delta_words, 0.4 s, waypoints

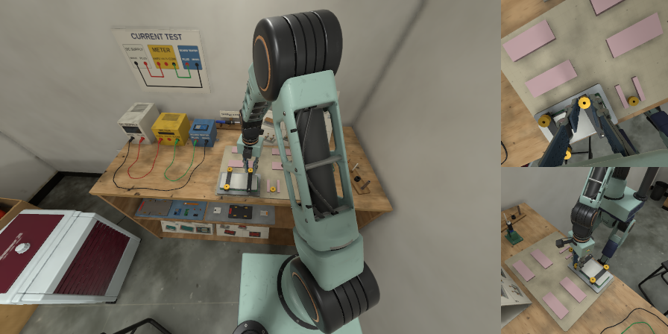R 0 618 486, 0 100 0, 96 0 -26, 24. Base. Camera 691, 0 78 63, 100 0 0

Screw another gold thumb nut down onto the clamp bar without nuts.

R left 1 up 1 tipaway 1 cw 51 tipleft 1 close 6 B500500500
